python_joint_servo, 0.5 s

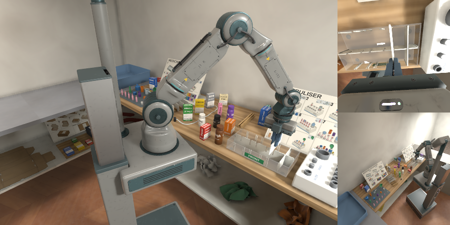R joints 21 37 -1 104 1 38 -42, 532 -186 911, 0 0 -100, 33 -94 0, 2. Torso joints 555. Base. Camera -185 -644 1450, 37 81 -46, 91 -42 -2
arm.servo_j([0.358, 0.650, -0.024, 1.822, 0.025, 0.667, -0.731])
arm.gripper.move(0.002)
torso.move(0.555)
base.move(0.000, 0.000, 0.000)

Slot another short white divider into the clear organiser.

arm.servo_j([0.349, 0.672, -0.029, 1.824, 0.019, 0.645, -0.722])
arm.gripper.move(0.000)
